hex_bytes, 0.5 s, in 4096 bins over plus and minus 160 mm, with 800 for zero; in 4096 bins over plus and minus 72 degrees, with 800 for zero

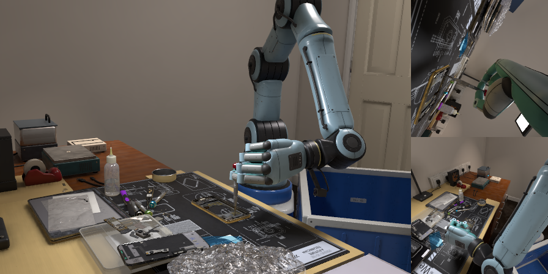R 61 251 819, -91 15 37, -38 -4 -92, 0, tips 21 45 127, 23 64 129, 8 53 75, -12 51 67, -26 49 61. Camera 361, 0 21 98, 100 -2 0

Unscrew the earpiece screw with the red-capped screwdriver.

8078497F65B68197A4FFF800800800800800800800800800800800800800800800
